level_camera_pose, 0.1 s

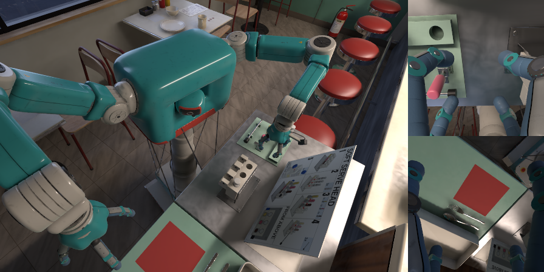R -199 500 116, 0 100 0, 75 0 66, 126, tips 0 -73 123, 72 0 123, 0 72 123, -72 0 123. L 302 691 497, 0 100 0, 11 0 -99, 65, tips 0 40 123, 39 0 123, 0 -39 123, -39 0 123. Base. Camera 1699, 3 79 62, 100 -4 0
R450625279500600500575500566126t500500500i500500500m500500500r500500500 L575673374500600500511500401065t500500500i500500500m500500500r500500500 B500500500

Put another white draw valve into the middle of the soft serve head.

L586675384500600500511500401066r499500500
